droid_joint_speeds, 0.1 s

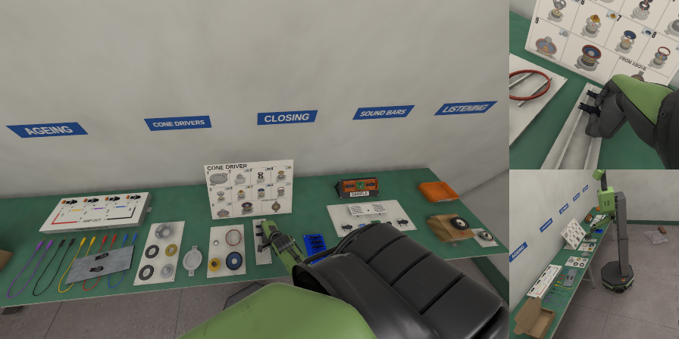R joints -20 6 89 -29 30, 359 -192 9, 11 21 -97, 93 -36 2, 9, tips 17 30 106, 18 64 107, 6 44 74, -10 40 66. Torso joints 907. Base. Camera 119 -34 857, 57 -28 -77, -44 -90 0

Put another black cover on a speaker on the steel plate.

[0.00, 0.00, 0.00, 0.00, 0.00, 0.94, -0.001, 0.013, 0.006, 0.001, -0.014, 0.002, 0.004, 0.000, 0.011, 0.000, 0.005, 0.011, 0.000, 0.000, 0.000, 0.00]
